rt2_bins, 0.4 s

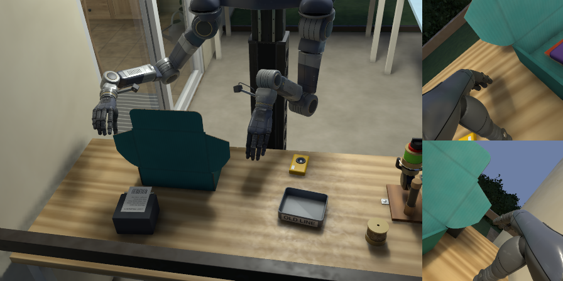R 552 -442 164, 60 23 -77, 72 27 64, 96, tips 15 -12 123, 21 106 124, 4 106 125, -12 107 122, -28 104 102. L 460 54 105, 3 -8 -100, -100 1 -3, 96, tips 15 12 123, 22 -106 124, 4 -106 125, -13 -107 122, -28 -104 102. Camera 1606 329 1030, -75 -28 -60, -29 95 -9

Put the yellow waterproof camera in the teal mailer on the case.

0 128 128 128 128 128 128 0 128 128 128 128 128 128 128 128 128 128 128 128 128 128 128 110 196 109 132 131 126 0 128 128 128 128 128 128 128 128 128 128 128 128 128 128 128
